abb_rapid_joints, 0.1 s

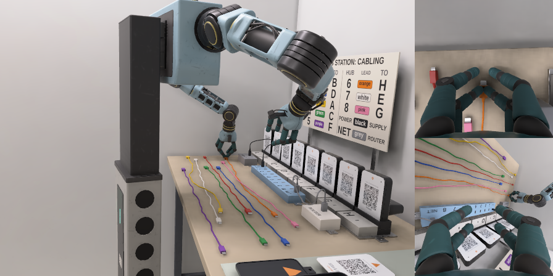R joints 23 73 -51 128 97 -47 -56, 330 -119 215, 0 71 -71, 0 71 71, 38, tips 19 -27 131, 19 27 131, -19 27 131, -19 -27 131. L joints 33 60 -69 86 42 -66 -156, 422 431 26, 8 33 -94, 97 -25 0, 15, tips 18 16 131, 19 -15 131, -19 -8 129, -19 7 129. Torso joints 840. Base. Camera -344 -1075 407, 40 90 -18, 92 -40 3
T_ROB_R: MoveAbsJ [22.7,73.2,-51.4,128.3,96.6,-47.3,-55.6], vmax, fine, tool0;
T_ROB_R: g_MoveTo 38.4;
T_ROB_R: Set_thumb [18.6,-27.5,131.2];
T_ROB_R: Set_index [18.6,27.1,130.9];
T_ROB_R: Set_middle [-18.6,27.3,131.1];
T_ROB_R: Set_ring [-18.6,-27.3,131.0];
T_ROB_L: MoveAbsJ [33.3,59.6,-69.3,86.3,41.8,-66.5,-155.8], vmax, fine, tool0;
T_ROB_L: g_MoveTo 14.6;
T_ROB_L: Set_thumb [18.3,15.6,131.0];
T_ROB_L: Set_index [18.6,-15.2,131.0];
T_ROB_L: Set_middle [-18.6,-8.4,129.3];
T_ROB_L: Set_ring [-18.6,7.1,128.8];
Set_torso [839.8];
Set_base [0.0,0.0,0.0];

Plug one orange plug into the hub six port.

T_ROB_R: MoveAbsJ [22.7,73.2,-51.4,128.4,96.6,-47.3,-55.6], vmax, fine, tool0;
T_ROB_R: g_MoveTo 43.7;
T_ROB_R: Set_thumb [18.5,-30.4,131.2];
T_ROB_R: Set_index [18.6,30.1,130.9];
T_ROB_R: Set_middle [-18.6,30.3,131.1];
T_ROB_R: Set_ring [-18.6,-30.3,131.0];
T_ROB_L: MoveAbsJ [33.6,61.0,-69.0,88.5,42.4,-67.4,-155.6], vmax, fine, tool0;
T_ROB_L: g_MoveTo 15.0;
T_ROB_L: Set_thumb [18.3,15.2,131.4];
T_ROB_L: Set_index [18.6,-15.3,131.2];
T_ROB_L: Set_middle [-18.6,2.5,124.4];
T_ROB_L: Set_ring [-18.6,-7.6,121.0];
